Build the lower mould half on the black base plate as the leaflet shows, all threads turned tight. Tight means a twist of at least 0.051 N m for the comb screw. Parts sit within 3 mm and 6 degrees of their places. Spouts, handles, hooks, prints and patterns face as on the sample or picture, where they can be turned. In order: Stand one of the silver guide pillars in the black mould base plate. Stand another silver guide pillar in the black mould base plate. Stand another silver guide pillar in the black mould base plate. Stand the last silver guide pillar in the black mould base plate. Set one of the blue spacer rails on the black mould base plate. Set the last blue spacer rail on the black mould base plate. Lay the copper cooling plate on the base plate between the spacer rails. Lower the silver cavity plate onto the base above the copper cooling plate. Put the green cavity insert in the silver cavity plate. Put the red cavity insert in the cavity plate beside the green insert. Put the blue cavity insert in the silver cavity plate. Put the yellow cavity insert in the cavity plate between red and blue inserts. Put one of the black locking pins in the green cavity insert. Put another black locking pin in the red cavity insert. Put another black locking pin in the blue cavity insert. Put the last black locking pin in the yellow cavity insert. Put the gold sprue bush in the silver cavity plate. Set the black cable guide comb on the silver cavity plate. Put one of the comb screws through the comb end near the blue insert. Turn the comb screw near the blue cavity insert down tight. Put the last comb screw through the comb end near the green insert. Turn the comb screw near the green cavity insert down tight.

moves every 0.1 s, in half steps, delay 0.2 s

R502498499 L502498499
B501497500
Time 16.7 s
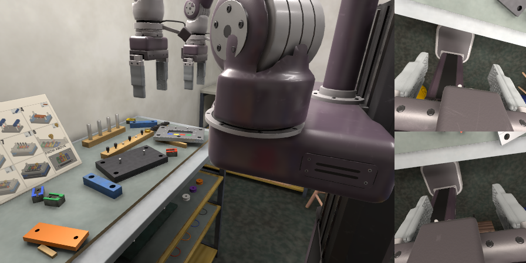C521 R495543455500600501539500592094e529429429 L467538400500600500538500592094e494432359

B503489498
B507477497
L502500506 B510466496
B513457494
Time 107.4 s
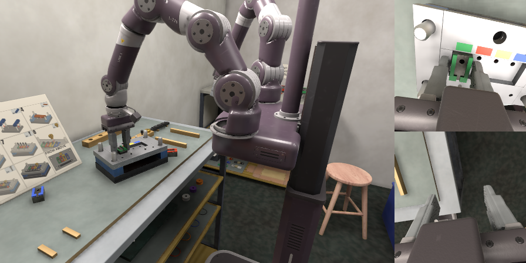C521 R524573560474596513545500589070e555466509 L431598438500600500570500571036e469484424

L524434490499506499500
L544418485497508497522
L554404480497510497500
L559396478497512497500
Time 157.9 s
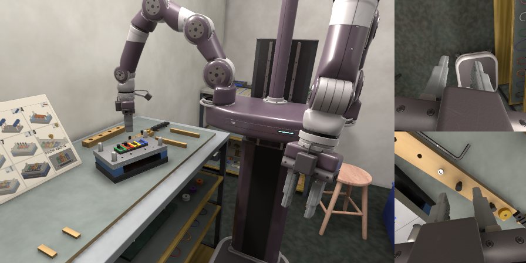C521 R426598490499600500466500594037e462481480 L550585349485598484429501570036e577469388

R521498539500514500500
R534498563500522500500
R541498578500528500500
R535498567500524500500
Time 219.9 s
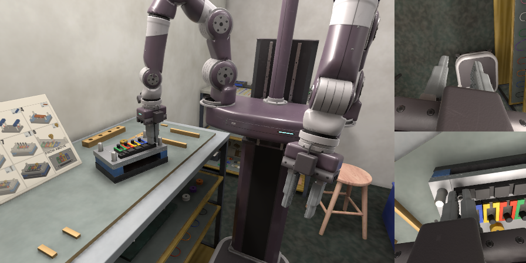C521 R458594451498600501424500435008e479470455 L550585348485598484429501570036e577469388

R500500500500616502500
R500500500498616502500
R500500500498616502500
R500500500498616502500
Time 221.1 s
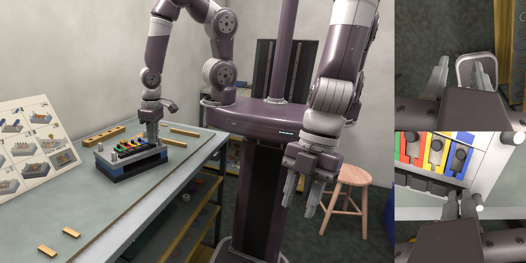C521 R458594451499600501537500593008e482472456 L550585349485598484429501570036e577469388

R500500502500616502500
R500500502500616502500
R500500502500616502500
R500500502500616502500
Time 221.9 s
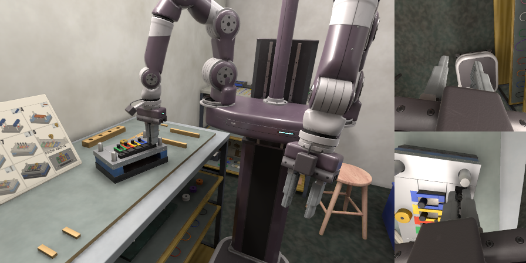C521 R458594450499600501584501446008e483472457 L550585348485598484429501570036e577469388

R502500502500542502500
hold
hold
hold
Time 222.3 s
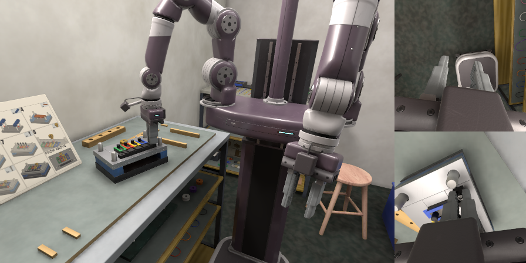C521 R458594451499600501551502414008e484472457 L550585348485598484429501570036e577469388

R502500502500500500510
R502498502500500500506
hold
hold
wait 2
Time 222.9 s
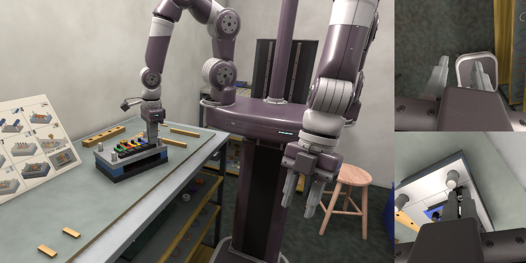C521 R458594451499600501551502414008e484472457 L550585348485598484429501570036e577469388

R500498502500484500500
R500498502500456500500
R502498500500428500500
R502498500502404500500
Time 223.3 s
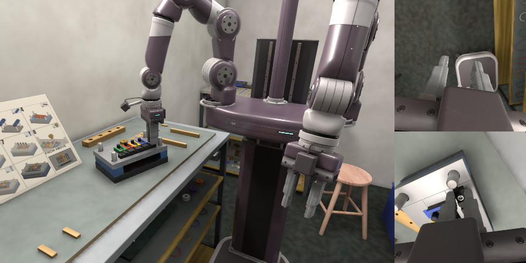C521 R458594451499600501555502416014e484472457 L550585349485598484429501570036e577469388

R502498502502392498500
R502498502500388498500
R502498502500388498500
R502498502500388500500
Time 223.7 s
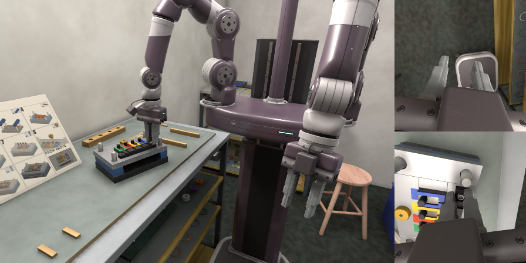C521 R458594451499600502595502469014e484472457 L550585348485598484429501570036e577469388

R502498502500388498500
R502498502502388498500
R500498500502386500500
R500498500500388500500
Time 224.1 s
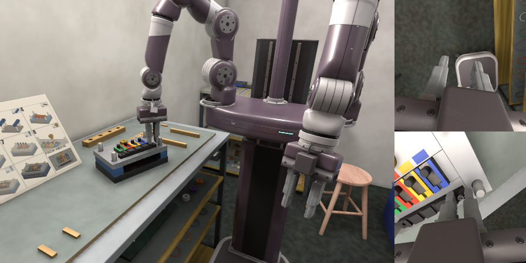C521 R458594451499600501586501552014e483472457 L550585349485598484429501570036e577469388

R502500502500388498500
R502500502502388498500
R502498502502388500500
R502498502502386498500
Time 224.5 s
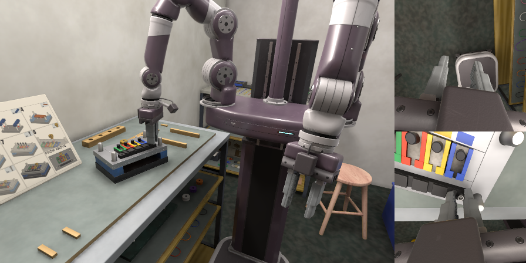C521 R457594451499600501517499599014e482471456 L550585348485598484429501570036e577469388

R502498500502386498500
R502498500500388498500
R502498502500388498500
R500498502500388500500
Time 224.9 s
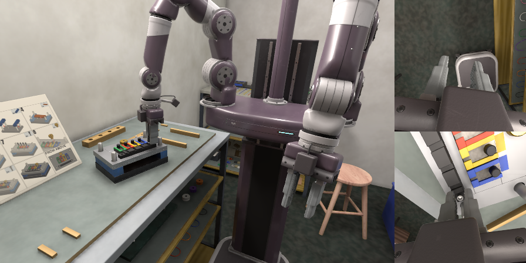C521 R457594451499600502436498577014e481471456 L550585348485598484429501570036e577469388

R502498502500388500500
R502498502502388500500
R502498502502388500500
R502498502502386498500
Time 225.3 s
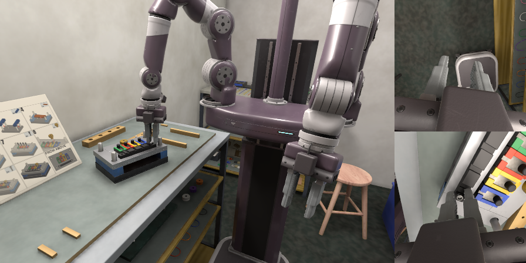C521 R457594451499600501400499503014e480471456 L550585348485598484429501570036e577469388

R500498502500388498500
R502500502500388498500
R502500502500398500500
R502502502500416500500
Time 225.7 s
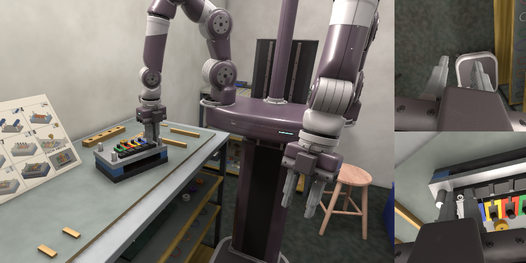C521 R457594451499600501433500426014e479470455 L550585348485598484429501570036e577469388

R502502500500444500500
R502502502500474500500
R502502502
hold
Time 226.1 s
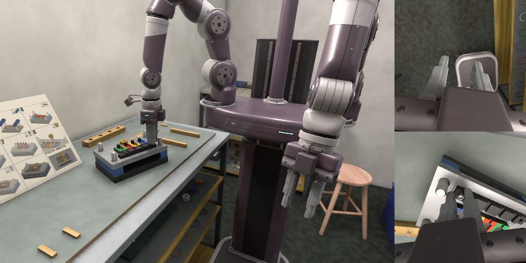C521 R457594451498600501489501401014e478470455 L550585349485598484429501570036e577469388

hold
R502502502502502500486
R502500502
hold
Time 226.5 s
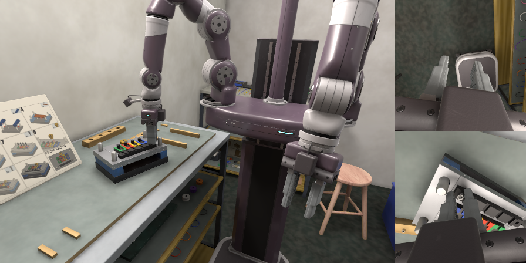C521 R457594451498600501493501400014e478470455 L550585349485598484429501570036e577469388

hold
hold
hold
R504500501500524500500
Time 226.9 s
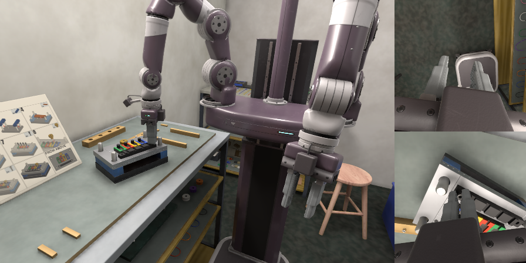C521 R457594451498600501492501400007e478470455 L550585349485598484429501570036e577469388

R504500501500550500500
R504500501498574500500
R504500501498596500500
R504500499500606500500
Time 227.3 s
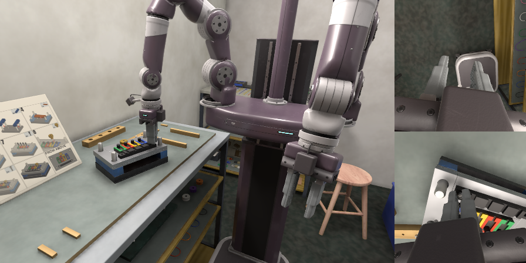C521 R457594451498600501468501405007e478470455 L550585349485598484429501570036e577469388

R502500500500606502500
R502500500500606502500
R502500500498606500500
R502500500498606500500e509506503 Le500500498
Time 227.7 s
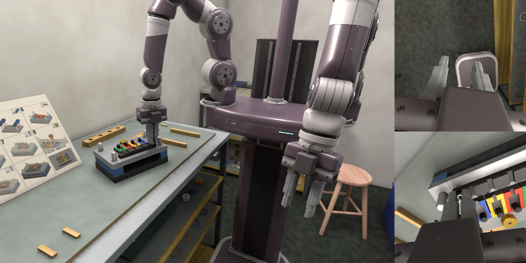C521 R458594451498600501411499455007e479470455 L550585349485598484429501570036e577469388

R500500500500604502500
R500500500500604502500
R500500500498606502500
R500500502498606502500
